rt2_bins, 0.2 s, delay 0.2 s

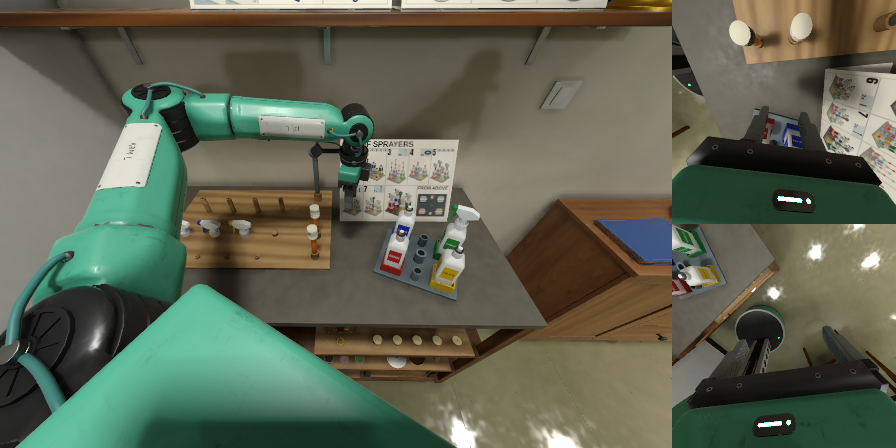R 451 -367 1293, 0 0 -100, 0 -100 0, 110. L 580 245 1078, 0 1 -100, 97 23 0, 44. Base. Head 29 46. Camera 125 39 1488, 61 34 -72, 49 -87 0

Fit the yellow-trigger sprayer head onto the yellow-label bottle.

0 128 128 128 128 128 128 0 114 163 123 129 128 134 152 128 128 128 128 128
